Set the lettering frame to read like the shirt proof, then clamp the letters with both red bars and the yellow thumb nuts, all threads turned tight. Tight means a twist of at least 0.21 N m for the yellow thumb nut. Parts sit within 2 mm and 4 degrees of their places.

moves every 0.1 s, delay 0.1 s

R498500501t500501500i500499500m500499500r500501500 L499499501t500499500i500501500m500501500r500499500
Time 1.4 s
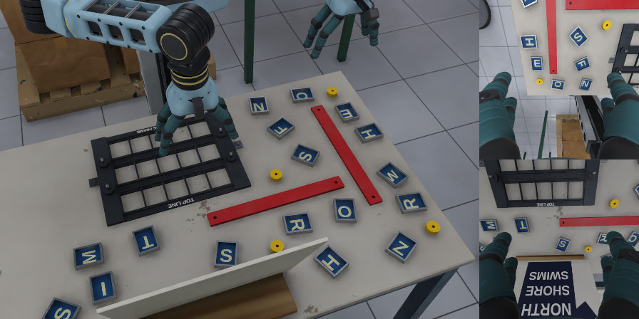C551 R479657396500600500595500530112t519434631i519566631m481566631r481434631e414615437 L551648452500600500405500470112t519566631i519434631m481434631r481566631e574606524

R501501506500497500500t500512500i500488500m500488500r500512500 L501501501t500488500i500512500m500512500r500488500
R504502515500493500500 L505505501r500488500
R510507528500487499500t500511499i500489499m500489499r500511499 L512514501t500489500i500511500m500511500r500489500
R515513541500481499500t500511499i500490499m500490499r500510499 L519524501500499499500t500489500i500511500m500511500r500489500
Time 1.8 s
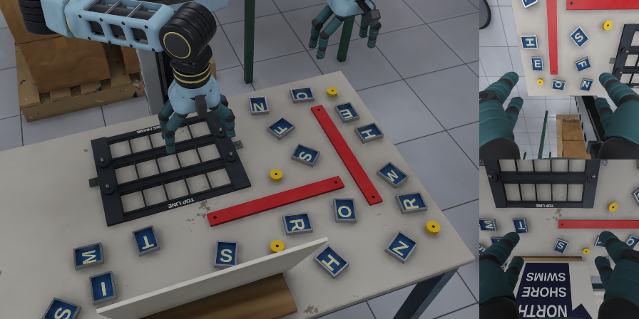C551 R480658399500600500594500534094t519445631i519556632m481556632r481444632e414615436 L553649452500600500405500470095t519555631i519444631m481444631r481556631e575607525

R519520552500475500500t500512500i500489500m500489500r500511500 L524536501t500489500i500511500m500511500r500489500
R522526559500471500500t500502500i500498500m500498500r500502500 L528546500500498500500t500490500i500511500m500511500r500489500
R523531562500469500500t500511500i500483500m500483500r500517500 L529554500t500496500i500507500m500507500r500493500
R524534563501469500500t500504500i500495500m500495500r500505500 L530560501t500484498i500525497m500525497r500475497
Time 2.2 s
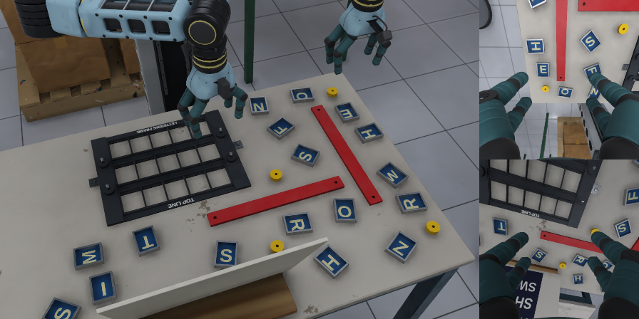C551 R487665416500600499580501560076t519455631i519547631m481547631r481453631e412616436 L561662452500600501405500468071t519543631i519456631m481456631r481544631e577612526

R524537564501469500500t500503500i500496500m500496500r500504500 L529565501499499499500t500495500i500507500m500507500r500493500
R524539564501469500500 L529569501499499499500t500485498i500523496m500523496r500477496
R524541564501469500500 L529571500499499499500t500507500i500490500m500490500r500510500e505528498
R524542563501469500500 L528571501e503524494
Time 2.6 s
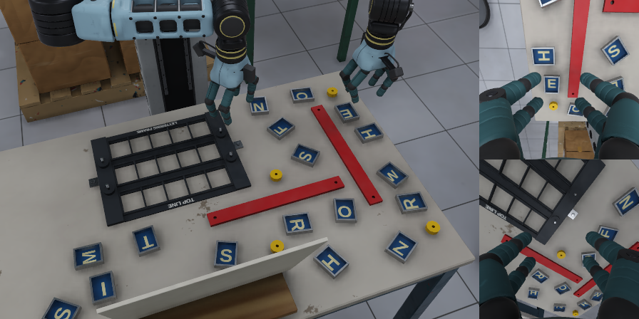C551 R496678437500600499553501585065t519459631i519540631m481540631r481460631e418620436 L572684452500600500406500467040t519530630i519474630m481474630r481526630e580620528

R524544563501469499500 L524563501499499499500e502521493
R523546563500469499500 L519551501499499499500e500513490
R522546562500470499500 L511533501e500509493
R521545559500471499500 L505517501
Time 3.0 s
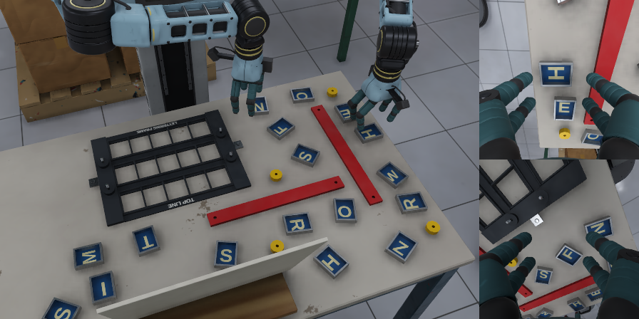C551 R505693458500600499520501598065t519459631i519541631m481541631r481459631e429627439 L580705452500600501406500466065t519541631i519460631m481460631r481540631e580628525

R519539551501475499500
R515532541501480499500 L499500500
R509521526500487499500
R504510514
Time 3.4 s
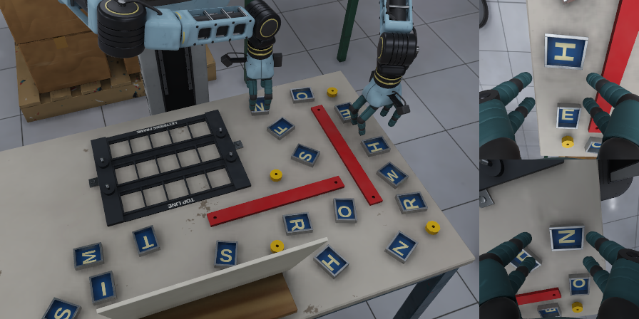C551 R511706475500600500491500600065t519459631i519541631m481541631r481459631e441634445 L581708452500600500406500466065t519541631i519459631m481459631r481541631e580629525

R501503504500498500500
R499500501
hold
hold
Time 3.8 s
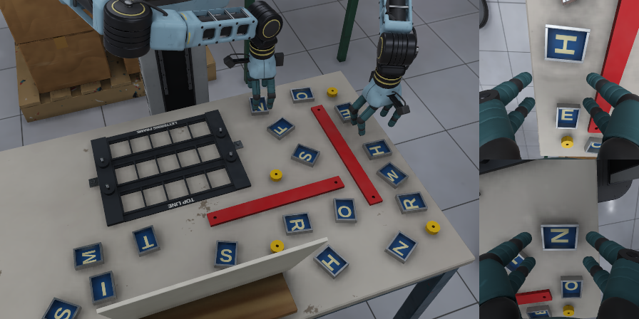C551 R512708477500600500488500599065t519459631i519541631m481541631r481459631e443636447 L581708452500600500406500466065t519541631i519459631m481459631r481541631e580629525

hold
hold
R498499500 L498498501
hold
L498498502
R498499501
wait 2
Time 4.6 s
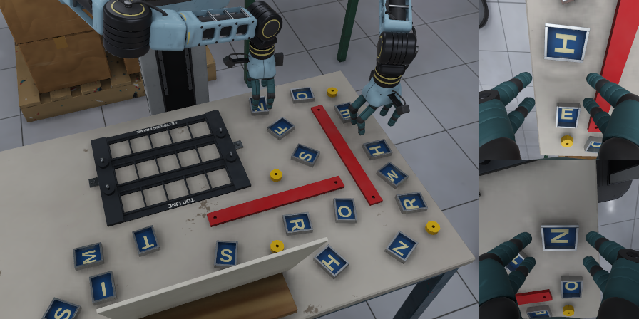C551 R512708477500600500488500599065t519459631i519541631m481541631r481459631e443636447 L581708452500600500406500466065t519541631i519459631m481459631r481541631e580629525

hold
R498507501 L501494490500511500500
R497514501500501499500 L504490477500524500500
R497521501 L509488459500543500500
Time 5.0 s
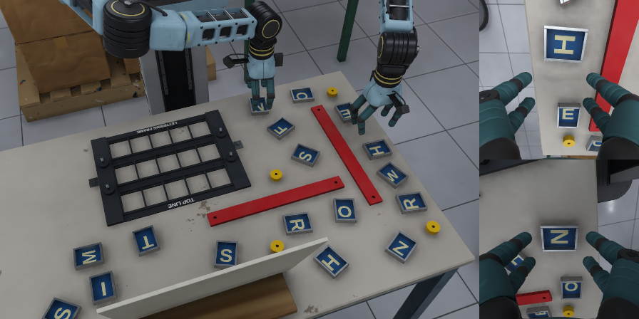C551 R512709477500600500488500599065t519459631i519541631m481541631r481459631e443636447 L581707450500600500404500472065t519541631i519459631m481459631r481541631e580629524

R497522500 L512490445500557500500
R498518500 L514494437500566500500
R499512501500500500500 L514500436499568500500e465513430
L511507445499559499500e462520436
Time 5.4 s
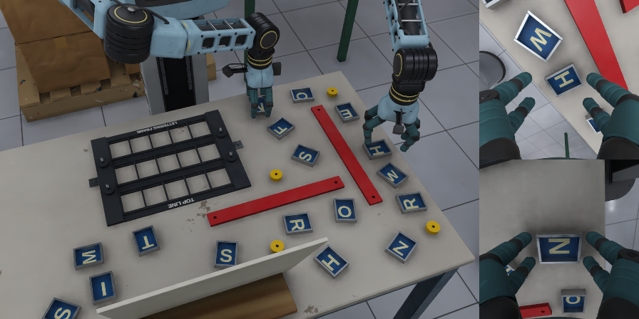C551 R511716477501600500489500599065t519459631i519541631m481541631r481459631e443639447 L586704432499600501406499535065t519541631i519459631m481459631r481541631e575629508

R499502501t500505500i500496500m500496500r500505500 L508511458498546499500e462525447
L504509475499528499500e471521466
R499501501t500505500i500496500m500496500e501500501 Le483513482
Rt500503499i500495499m500495499r500505499e501499501
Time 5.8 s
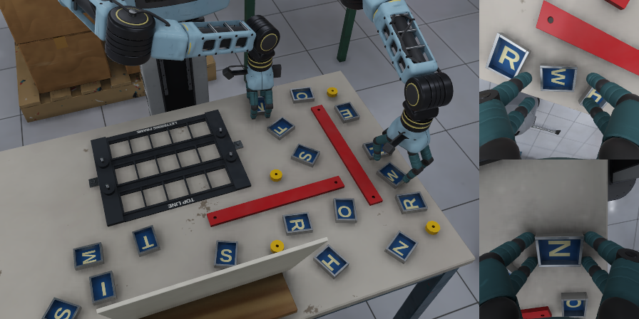C551 R511717477500600500489500599058t519463631i519538631m481538631r481463631e444640448 L588708418499600501435499576065t519541631i519459631m481459631r481541631e563636490

Rt500510499i500484498m500485498r500515498 L499499501
R499498501t500512498i500481497m500481497r500518497 L498500502499500499500
R498494501t500509499i500486498m500486498r500514498
R498486501t500505500i500491499m500491499r500509499 L499499501
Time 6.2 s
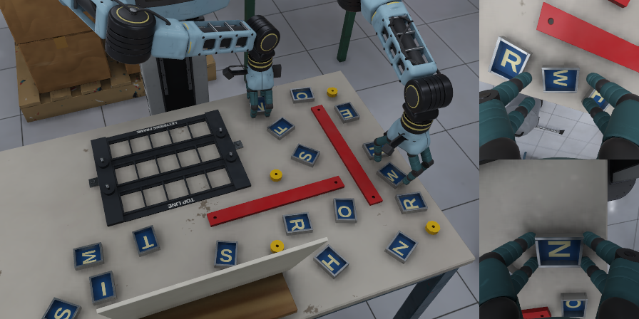C551 R511717477500600500489500599053t519466631i519535631m481535631r481466631e444640448 L588708418500600500437500578065t519541631i519459631m481459631r481541631e562637488

R498478499t500504500i500494499m500494499r500506499
R494470490500499500500t500502500i500496500m500496500r500504500
R489467478500498500500t500502500i500497500m500497500r500503500
R482472460500496500500t500501500i500498500m500498500r500502500
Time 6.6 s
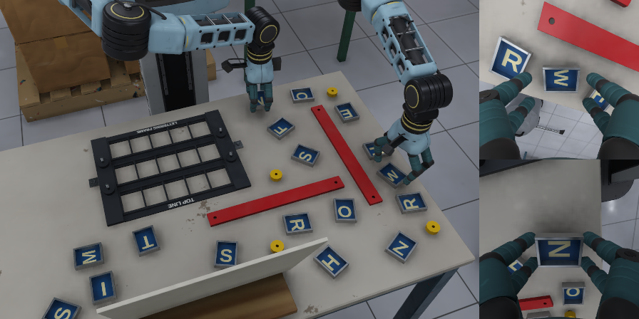C551 R511710475500600500488500599054t519465631i519536631m481536631r481465631e443637447 L589708418500600500437500578065t519541631i519459631m481459631r481541631e562637489

R477480446500494500500i500498500m500498500r500502500
R472489435500493500500t500501500m500499500
R469494428499493500500t500502500m500498500
R468498425499493500500i500496500m500496500r500504500
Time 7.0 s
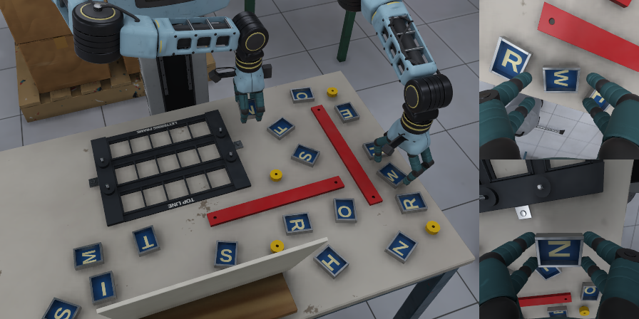C551 R503703457501600500482500598055t519465631i519536631m481536631r481464631e431632440 L589708418500600500437500577065t519541631i519459631m481459631r481541631e562637489

R467500425499493501500t500503499i500495499m500495499r500505499
R468503428500493501500
R470506433500493501500
R476509445499494500500t500502500i500497500m500497500r500503500
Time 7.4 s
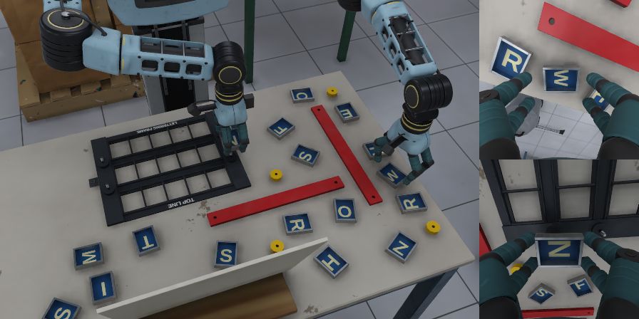C551 R492704431500600501473499596055t519465631i519536631m481536631r481465631e418632434 L589708418500600500437500577065t519541631i519459631m481459631r481541631e562637489

R481511458499496500500t500501500i500498500m500498500r500502500 L498499502
R488509476
R494505490499499500500t500502500i500497500m500497500r500503500
Rt500503500i500495500m500495500r500505500
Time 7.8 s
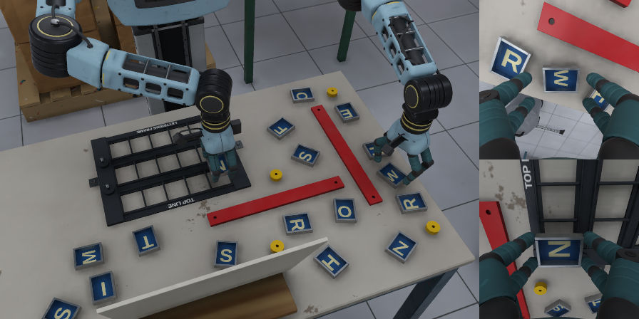C551 R486707418500600501469499595055t519465631i519536631m481536631r481465631e413635433 L589708418500600500437500578065t519541631i519459631m481459631r481541631e562637489

hold
hold
Rr500504499
Rt500502500i500497499m500497499r500503499
Rt500501500i500498500m500498500r500502500
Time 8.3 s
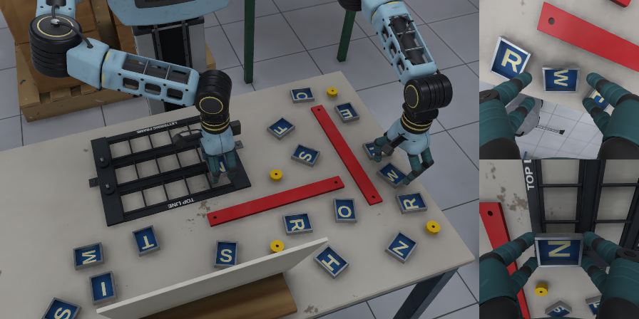C551 R486707418500600500468500595055t519465631i519536631m481536631r481465631e413635433 L589708418500600500437500577065t519541631i519459631m481459631r481541631e562637489

hold
Rt500502500i500497500m500497500r500503500 L498498502
Rt500503500i500495500m500495500r500505500
Rt500504500i500494500m500494500
Rt500503500 L498499502
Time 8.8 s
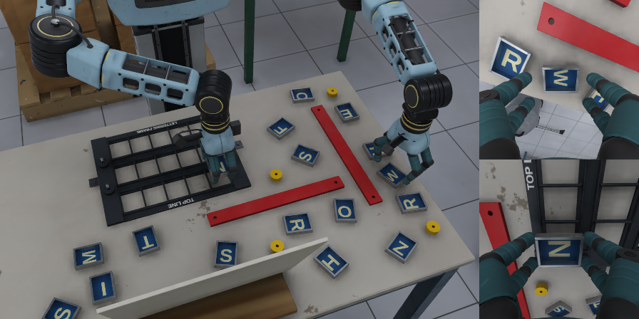C551 R486707418500600500468500595055t519465631i519536631m481536631r481465631e413635433 L589708418500600500437500577065t519541631i519459631m481459631r481541631e563636489

Rt500502500i500496500m500496500
R498504501t500501500i500498500m500498500r500502500 L498503502
R497513502i500499500m500499500 L498510503
R497519502t500501500r500501500 L497517503
R498520502i500497499m500497499r500503499 L498522503
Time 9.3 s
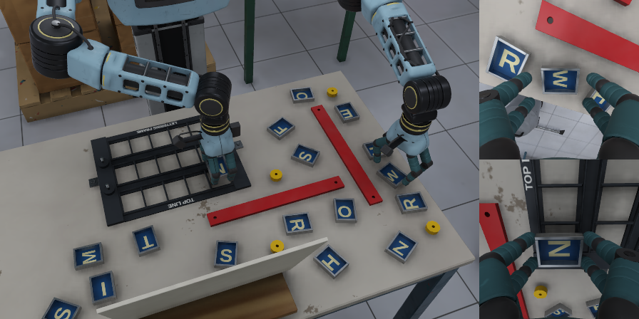C551 R486710418500600500469500595055t519465631i519536632m481536632r481464631e413636433 L588710418500600500437500577065t519541631i519459631m481459631r481541631e563637489

R498516501t500503500i500494499m500494499r500505499 L498520502
R499511501t500504499i500493499r500506499 L498514502
R499506501i500495499 L498507501
R499504501t500503500i500496500m500496500r500505500 L498503502
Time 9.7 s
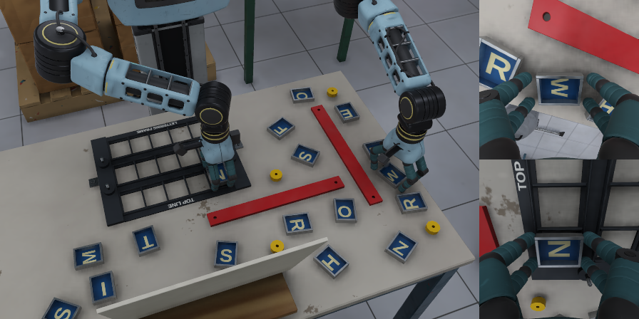C551 R486715418500600500469500595054t519465631i519536631m481535631r481465631e413639433 L588717418500600500437500577065t519541631i519459631m481459631r481541631e561641488

Rt500502500i500497500m500497500r500503500 Lt500496500i500505500m500505500r500495500
Rt500501500i500498500m500498500r500502500 L498500502t500485498i500522497m500522497r500478497
Ri500499500m500499500r500501500 Lt500496500i500506500m500507500r500494500
Rt500501500m500499500r500501500 Lt500485498i500522496m500523496r500477496
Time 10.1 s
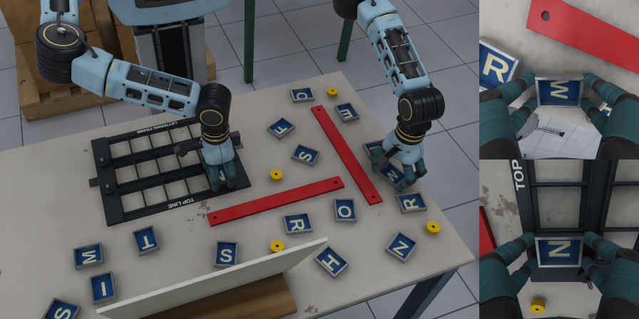C551 R486716418500600500468500595055t519465631i519536631m481536631r481465631e413639434 L588717419500600500437500577054t519535630i519466631m481465631r481535631e561642488

R499495501t500498500i500502500m500502500r500498500 Lt500500501i500499501m500500501r500500501
R499489501t500496500i500504500m500504500r500496500 L498497501
R499482501t500495500i500505500m500505500r500495500 L498491501m500499500
R498477501i500503500m500503500 L499482501
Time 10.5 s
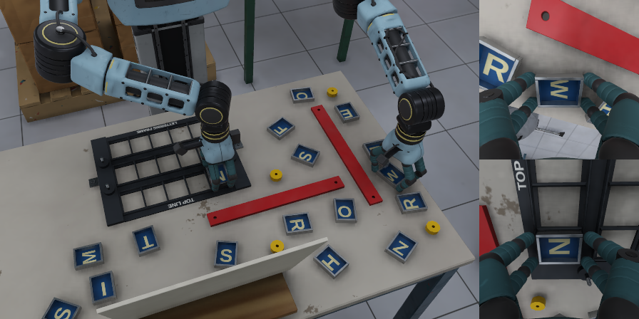C551 R486714418500600500469500595060t519462631i519539631m481538631r481462631e413639433 L588717419500600500437500577056t519536631i519464631m481464631r481536631e561642488

R498476499500495500500m500502500 L494472505500505500500t500497499i500505499m500504499r500496499
R498478496500486500500 L484466510500514500500t500494499i500511498m500511498r500490498e518475518
R498483492500473500500 L469468518500527500500t500490498i500516497m500516497r500485497e523471529
R498487487500460500500 L454476527500541500500t500493499i500512498m500512498r500489498e524473532
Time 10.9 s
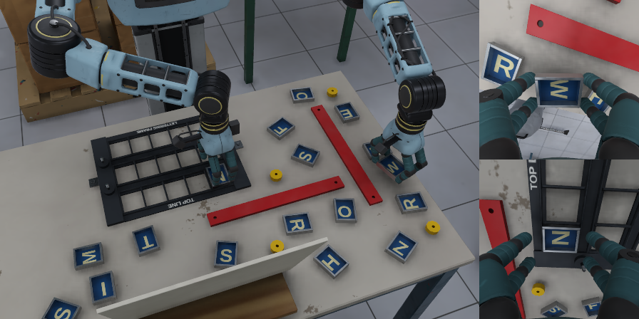C551 R486706417500600500460500592065t519459631i519541631m481541631r481459631e412635433 L586708420500600500444500583054t519535631i519465631m481465631r481535631e565636491

R497492483500449500500 L442485534501552500500t500495499i500508499m500508499r500492499
R498495481500441500500 L434492538501560501500t500497500i500506500m500506500r500495500
R498497480500437500500 L430495540501564501500t500498500i500504500m500504500r500496500
R498499479499436500500 L428497540501566501500i500503500m500503500r500497500e509494520
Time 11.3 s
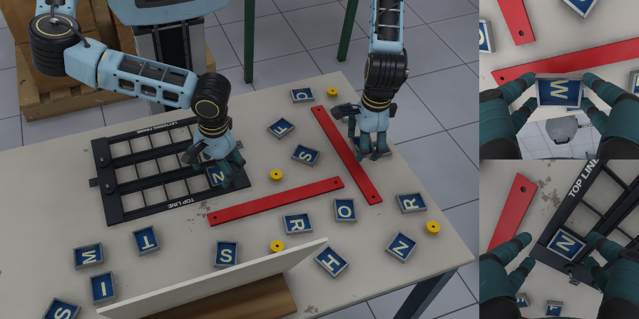C551 R485704411500600501415500553065t519459631i519541631m481541631r481459631e413635433 L567703431501600499501501600054t519535631i519465631m481465631r481535631e573628504

R498499479499435500500 L427498541501567501500t500498500i500503500m500503500r500497500e505496512
R497500479499435499500 L427499541501567501500e502496506
R497500479499435499500 L427499541501566501500i500504499m500504499r500496499e500497501
R497500479499435499500 L428499540501566501500t500497500i500505499m500505499r500495499e497497494
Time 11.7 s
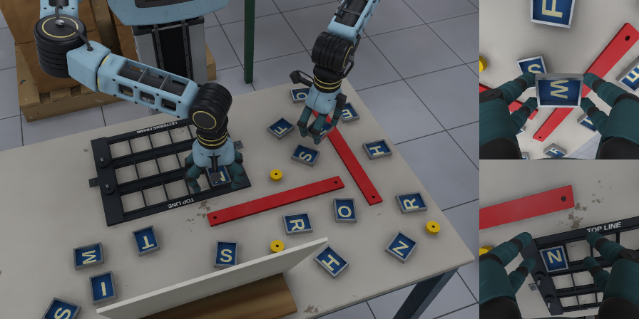C551 R485704404500600500402500480065t519459631i519541631m481541631r481459631e415636434 L543703444501600499571500571055t519536631i519464631m481464631r481536631e576627510

R498501479499436500500 L428500540502566500500t500496500i500506499m500506499r500494499e494496486
R498502480499439500500 L428500540502567500500m500505500e489497477
R498503483499446500500 L428501541501567500500t500497500i500505500r500495500e484495471
R498502487500457500500 L428501541501567501500i500504500m500504500r500496500
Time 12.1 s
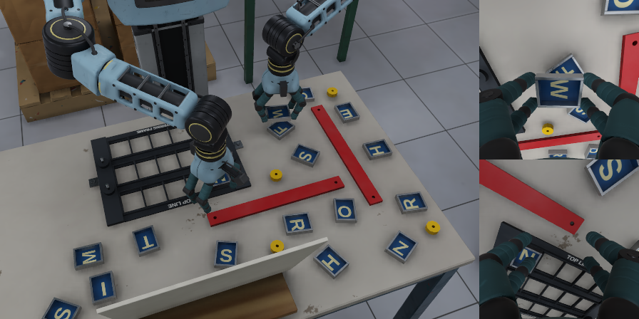C551 R485704397500600500441500420065t519459631i519541631m481541631r481459631e418637435 L519703458501600499600499501054t519535631i519465631m481465631r481535631e574625507

R498501492500471500500 L428501541501567501500t500498500i500503500r500497500
R499500496500484500500 L427501541501567501500m500503500
L429503540501565501500e458499451
L431504539501562501500i500504500m500504500r500496500e450500451
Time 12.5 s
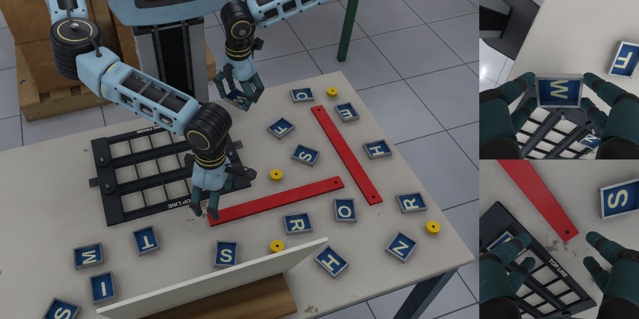C551 R484705393500600501470501405065t519459631i519541631m481541631r481459631e421639435 L495703471501600499572499431055t519536631i519464631m481464631r481536631e566624494

L440504534501555501500t500497500i500505500m500505500r500495500
L451502528501544501500
L467500520501530501500
L482500511501517501500r500496500
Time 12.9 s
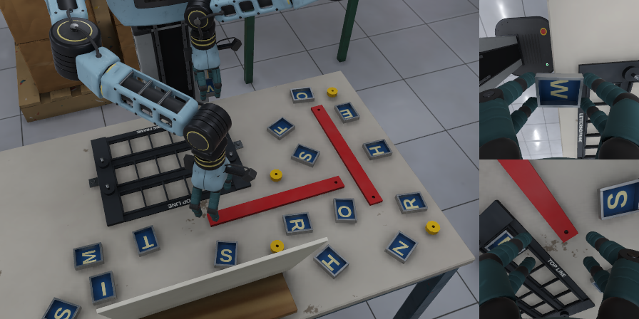C551 R484705393500600500471500404065t519459631i519541631m481541631r481459631e421639435 L476704482501600499519499402055t519535631i519465631m481464631r481535631e549624479

L493500505t500498500i500504500m500504500
Li500503500m500503500r500497500
hold
R499499501
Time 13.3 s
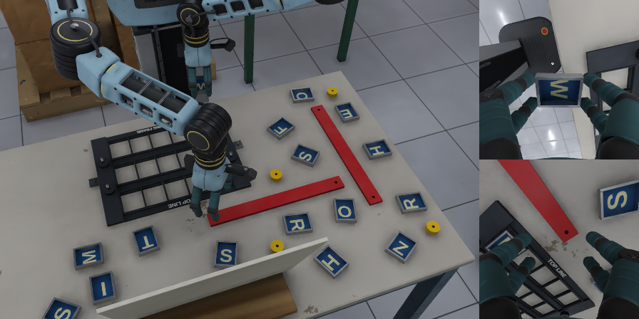C551 R484705393500600500471500404065t519459631i519541631m481541631r481459631e421639435 L474704484500600500509500400055t519536631i519464632m481464631r481536631e545624477

Li500504499m500504499r500496499
Li500505499m500505499
R499499502 L500500501
L501501500t500497500m500504500
R500499502
hold
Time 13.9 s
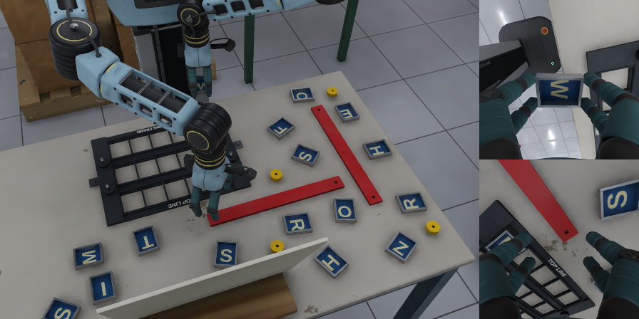C551 R484705393500600500471500404065t519459631i519541631m481541631r481459631e421639435 L474705484500600500509500400055t519536631i519465631m481465631r481536631e545625477

hold
hold
Li500503500 B501499501
B505493506
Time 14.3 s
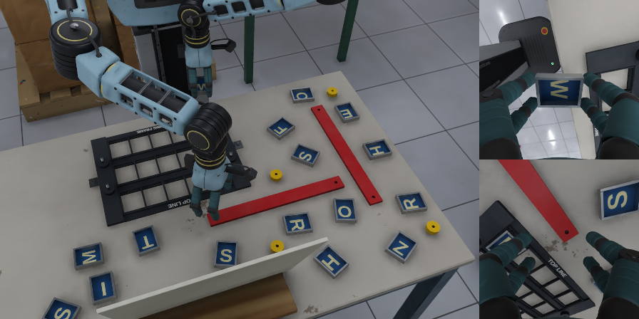C551 R484705393500600500471500404065t519459631i519541631m481541631r481459631e421639435 L474705483500600500509500400055t519536631i519465631m481465631r481536631e545625477

R499499501 L499499501 B512482516
B521469527
Lt500498500m500503500r500497500 B528459536
B533453542
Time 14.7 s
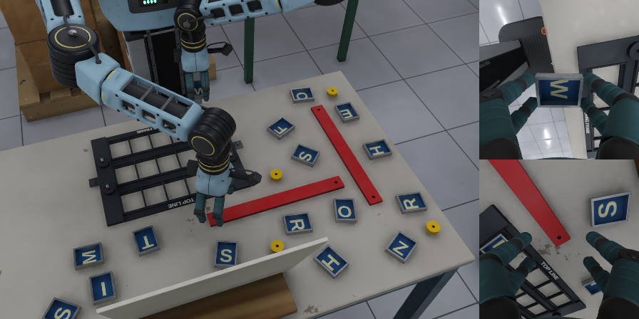C551 R486704388500600500476500403065t519459631i519541631m481541631r481459631e420639428 L471704477500600500515500401055t519535631i519464631m481464631r481535631e543625474

B535451544
Lm500504500r500496500 B534453543
Li500505500m500505500 B530459537
Lt500497499i500505499 B523469529
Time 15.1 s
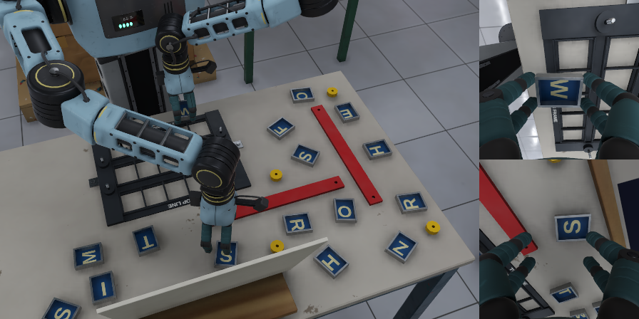C551 R489705372500600501488501401065t519459631i519541631m481541631r481459631e420639405 L463705459500600501527501404055t519536631i519464631m481464631r481535631e535625466

B514481518
R500498504499500500500 Li500504500m500504500
Lt500498500i500503500
R500498504
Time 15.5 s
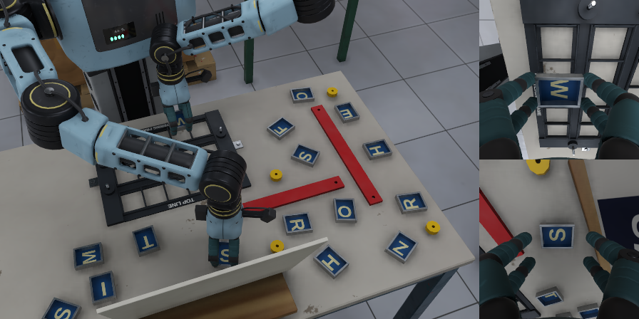C551 R492705367500600500493500400065t519459631i519541631m481541631r481459631e420638394 L461705452500600501531501405055t519535631i519465631m481464632r481536631e533624462

Lm500504499
Lt500497500i500505499m500505499
Lr500495499
hold
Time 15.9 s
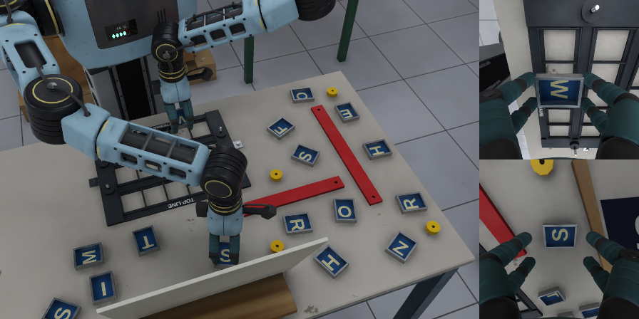C551 R492705368500600500493500400065t519459631i519541631m481541631r481459631e421638394 L461705453500600500531500405055t519536631i519465631m481465631r481536631e533625462

Li500504500m500504500
Lr500496500
hold
hold
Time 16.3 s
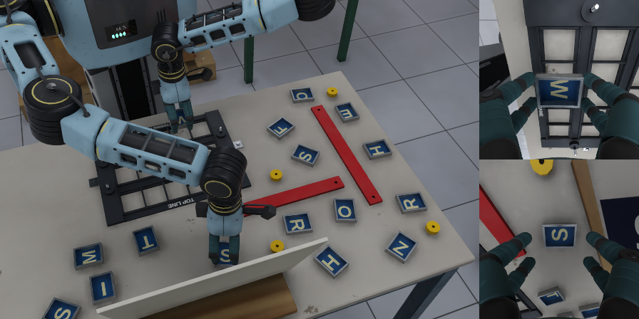C551 R492705368500600500493500400065t519459631i519541631m481541631r481459631e420638394 L461705453500600500531500405055t519535631i519464631m481464631r481535631e533625462

R498513500 L499514500
R497526501 L498526501500499500500t500498500
R497532501 L499530501i500504500
R498529501 L499523501m500504500
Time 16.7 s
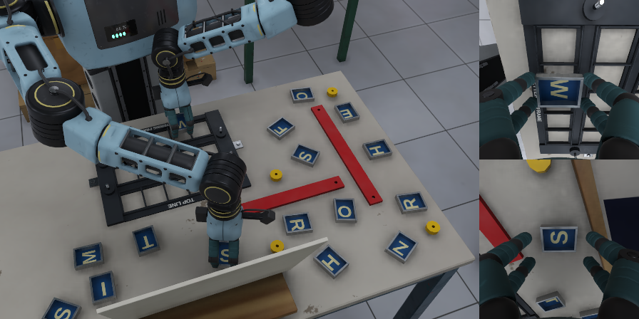C551 R491710368500600500493500400065t519459631i519541631m481541631r481459631e421640395 L461710453500600501532501405055t519536631i519465631m481464631r481536631e532627461

R499520501 L499515501t500497500
R500512502 L499510502
R499505501 L499507501m500505499
R499502501t500505500i500495500m500495500r500505500 L500504501m500504499
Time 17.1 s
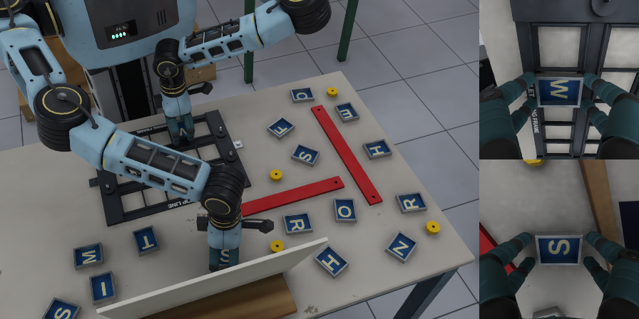C551 R491717368500600500493500400065t519459631i519541631m481541631r481459631e422644396 L461715453500600500532500405055t519535631i519464631m481464631r481535631e531631460

hold
R499501501r500505500 Lt500498500i500503500m500503500r500497500
Rt500503500i500495500m500495500r500505500 Lt500499500i500501500m500501500r500499500
Rt500509499i500487498m500487498r500513498 L499497501t500501500i500499500m500499500r500501500
R499498501t500513498i500481497m500481497r500519497 L499492501t500503500i500497500m500497500r500503500
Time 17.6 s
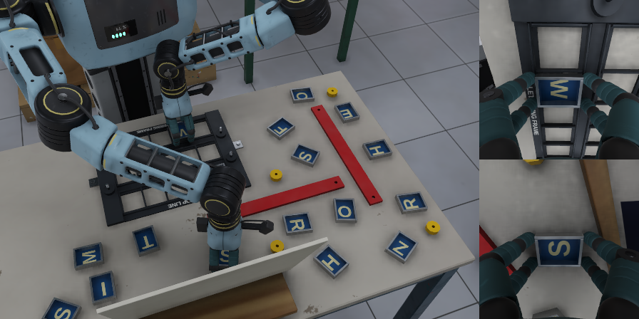C551 R491717367500600500493500400056t519464631i519536631m481537631r481464631e422645396 L461716453500600500532500405055t519536631i519464631m481464631r481536631e531631460

R499494501t500510499i500485498m500486498r500515498 L499486501t500505500i500495500m500495500r500505500
R499486501t500506500i500490499m500490499r500510499 L500480501
R499477503500502500500t500504500i500493499m500493499r500506499 L502476500
R497470510500510500500t500503499i500495499m500495499r500504499 L512477498500495500500m500499500
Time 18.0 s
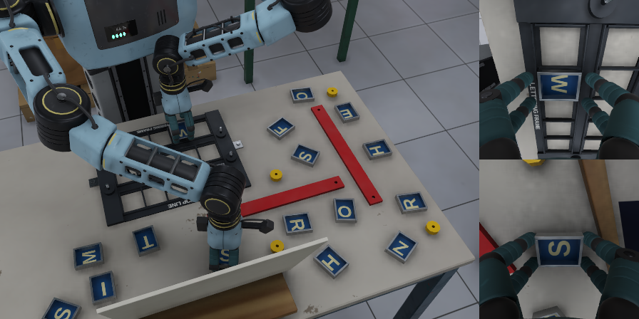C551 R491716367500600500493500400053t519466631i519535631m481535631r481466631e422644396 L461712453500600500532500405064t519540631i519460631m481460631r481540631e531629461

R496466520500521500500t500502500i500496500m500497500r500503500 L525482496500490500500
R494472533500537500500t500501500i500497500m500498500r500502500 L544486495500481500500
R492480546501550500500i500498500m500499500 L560489496500475500500
R490489556501561500500m500498500 L571492500500469499500e543493569
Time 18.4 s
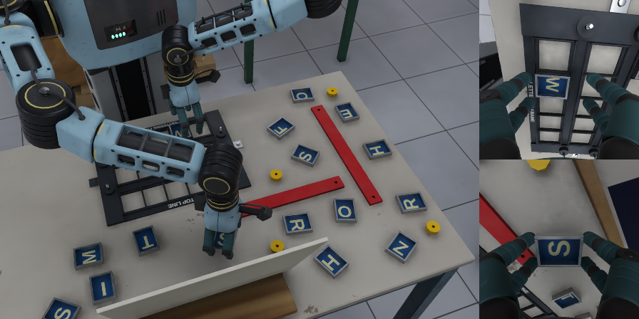C551 R490706373500600500472500404055t519464631i519536631m481536631r481464631e417638392 L468705451499600500542500409066t519541631i519459631m481459631r481541631e539625468

R489494561501567500500t500503500i500495500m500496500r500505500 L576495505500466499500e538497578
R488497563501570501500t500504499i500494499m500495499 L576497513500464499500e531502585
R488498564501571501500r500506499 L575499519501464499500e522509587
R488499564501571501500t500503500i500495500r500504500 L572500528501464499500e512514591
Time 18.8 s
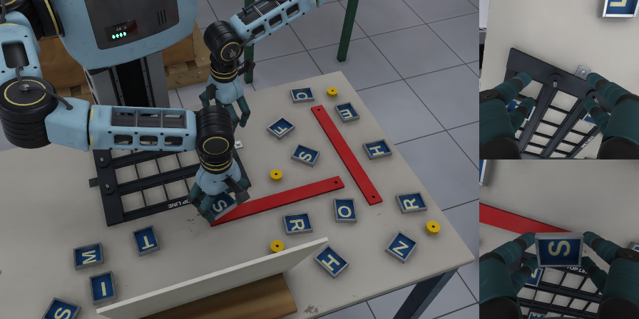C551 R487703392501600499415500448055t519465631i519536631m481536631r481465631e411635390 L493703452499600500572501431066t519541631i519459631m481459631r481541631e553624494

R488500564501571500500t500502500i500497500m500497500r500503500 L570501535501464499500
R488501564501571500500t500501500m500498500r500502500 L567501543501464499500
R487502564501571500500i500498500 L564502550501464498500
R488504562501568500500t500502500i500497500m500497500e515498507 L559504556501466498500
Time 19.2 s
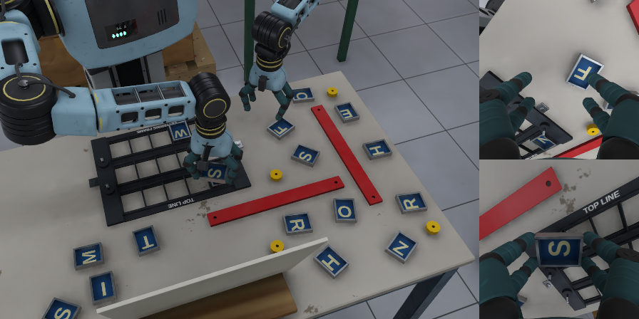C551 R484703413501600499404501528055t519465631i519536631m481536631r481464631e412633390 L518703462498600500594502467066t519541631i519459631m481459631r481541631e555631527

R488506557501564500500t500503500i500495500m500495500r500504500 L554506558501468498500
R490509547501553501500t500504500i500494499r500505499 L543510552501473499500
R492511536501540501500 L532513543502479499500
R495509521501524500500t500503500i500495500m500496500 L518511527
